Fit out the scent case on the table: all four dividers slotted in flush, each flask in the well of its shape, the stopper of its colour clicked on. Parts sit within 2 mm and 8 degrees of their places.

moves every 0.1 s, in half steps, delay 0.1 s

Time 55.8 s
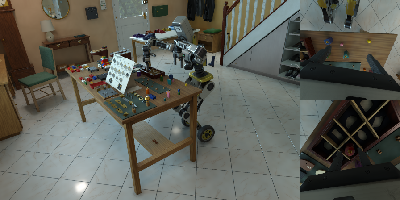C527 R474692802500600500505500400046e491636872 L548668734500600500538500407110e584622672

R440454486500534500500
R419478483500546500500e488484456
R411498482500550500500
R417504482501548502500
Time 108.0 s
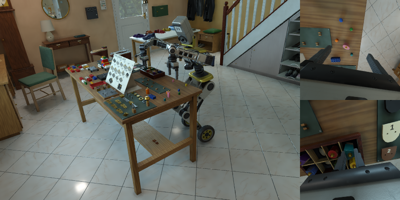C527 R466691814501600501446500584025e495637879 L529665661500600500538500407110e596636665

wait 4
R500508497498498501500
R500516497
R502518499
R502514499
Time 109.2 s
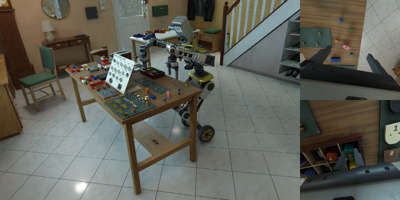C527 R466694814500600501445499584025e494639880 L529665661500600500538500407110e596636665

R500506497
R500510497
R502508499
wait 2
R502496499
R500484500
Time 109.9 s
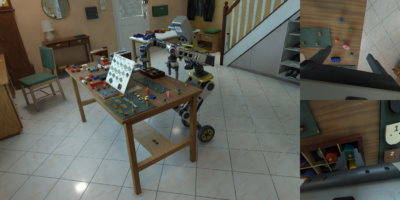C527 R466695814500600501445499584025e494639880 L529665661500600500538500407110e596636665

R500476500
R500476500
hold
R500496500
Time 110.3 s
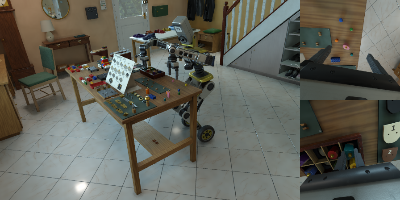C527 R466691814501600501445500584025e495638880 L529665661500600500538500407110e596636665

hold
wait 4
R500508500
R500516500500500497500
R500518500
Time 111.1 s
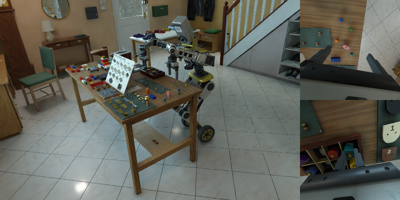C527 R466691814501600501445500584025e495638880 L529665661500600500538500407110e596636665

R500514500
R502508499
hold
hold
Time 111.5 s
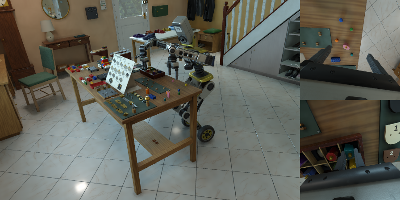C527 R466694814502600501445500584025e494639879 L529665661500600500538500407110e596636665

R502506499
R502510499
R502508499
hold
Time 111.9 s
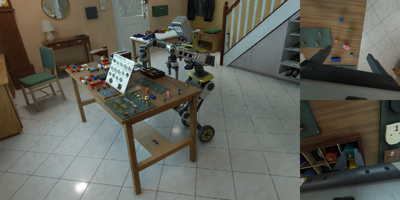C527 R466695814501600501445500584025e494639879 L529665661500600500538500407110e596636665

hold
R500496500
R500484500
R500476500
R500476500
hold
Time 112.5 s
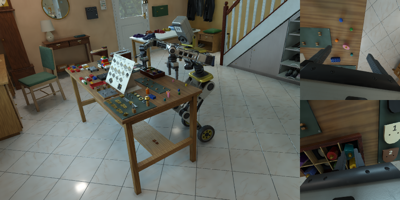C527 R466693814502600501445500584025e494639879 L529665661500600500538500407110e596636665

hold
R500498500
hold
hold
hold
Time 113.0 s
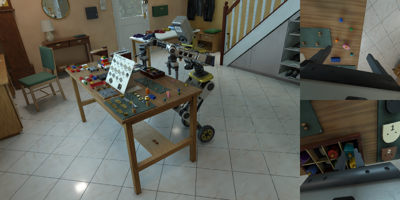C527 R466691814502600501445500584025e494638879 L529665661500600500538500407110e596636665

hold
R500506500e502494499
R500514500
R500514500
R500512500
R500508500
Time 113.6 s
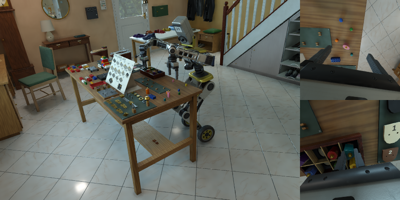C527 R466693814502600501445500584025e495638879 L529665661500600500538500407110e596636666

hold
hold
hold
R500504500
R500510500
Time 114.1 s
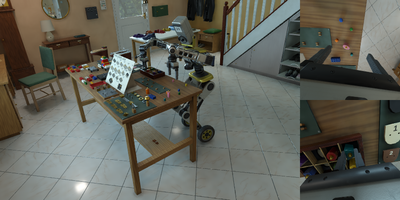C527 R466694814502600501445500584025e494638879 L529665661500600500538500407110e596636665

hold
hold
hold
R500502500500500500517
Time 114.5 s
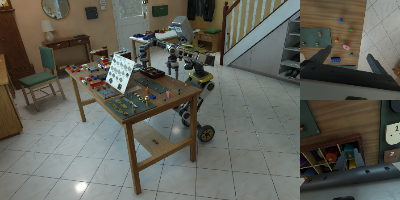C527 R466695814502600501445500584025e494639879 L529665661500600500538500407110e596636665

hold
hold
hold
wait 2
R500476500 L482506507500492500460
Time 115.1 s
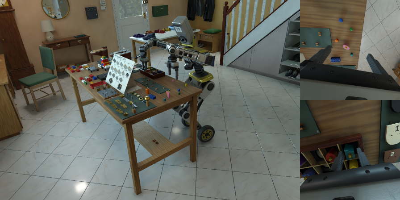C527 R466695814502600501445500584042e494639879 L529665661500600500538500407110e596636665

R498454504 L461516516500484500460
R488442527 L439524526500476500460e453482509
R477444554 L424530533500468500467
R470460578498500501500 L416532536500466500500
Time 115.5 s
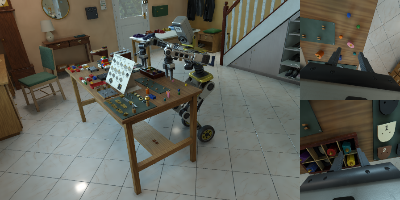C527 R465687816502600501445500584042e496637880 L521668664500600500547500412053e590634666

R465480590 L414536536500466500500
R462490597 L414534536500464500500
R463492591501500502500 L414534536498464501500
R471494572 L415534535498464501500
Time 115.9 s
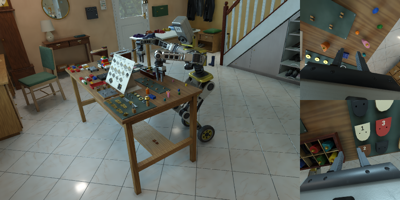C527 R458681835501600500445501584042e502640890 L503675672501600500569500428037e573632671

R480494549e515502516 L415534535500464503500
R490498526e509498508 L416532536501466502500
Re505496503 L422530534500468500500
R500500500500500500500 L439526526498474501500
